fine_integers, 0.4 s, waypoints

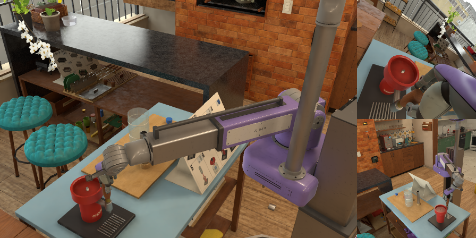R 404 626 221, -1 -1 -100, 97 -24 -1, 24, tips 16 29 122, 23 68 124, 4 68 122, -12 62 120, -28 64 108. Base. Camera -422 1083 1096, 60 -59 -54, -70 -72 1
40390,62614,22090,24745,19336,-232,2441,1612,2867,12211,2258,6770,12351,424,6848,12242,-1245,6222,11978,-2759,6412,10758,0,0,0

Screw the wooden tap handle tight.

40159,62537,22160,15190,27566,-85,4056,1511,2059,12161,2148,7518,12239,424,7608,12241,-1245,7476,11979,-2662,7361,10765,2,11,2
